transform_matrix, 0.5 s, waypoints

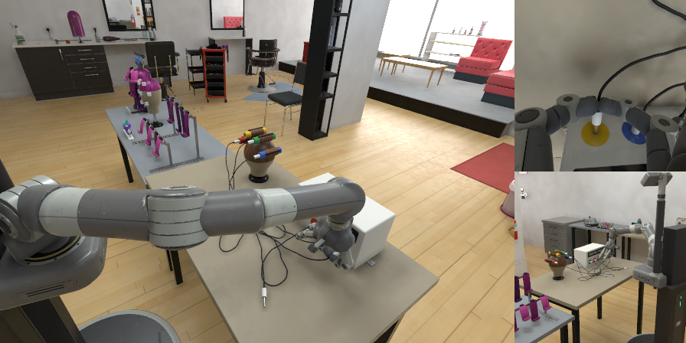R 788 -164 59, 15 13 -98, -24 97 9, 0, tips 0 -14 158, 30 113 166, 0 7 160, -30 114 166. Camera 346 -621 724, 32 79 -52, 93 -36 3
matrix: -0.960 -0.237 0.152 0.788 -0.218 0.967 0.133 -0.164 -0.178 0.094 -0.979 0.059; gripper: 0.000; thumb: 0.000 -0.014 0.158; index: 0.030 0.113 0.166; middle: 0.000 0.007 0.160; ring: -0.030 0.114 0.166

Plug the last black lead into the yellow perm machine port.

matrix: -0.959 -0.237 0.153 0.794 -0.218 0.967 0.132 -0.163 -0.179 0.093 -0.979 0.059; gripper: 0.001; thumb: 0.000 -0.010 0.156; index: 0.030 0.114 0.166; middle: 0.000 0.002 0.157; ring: -0.030 0.118 0.163
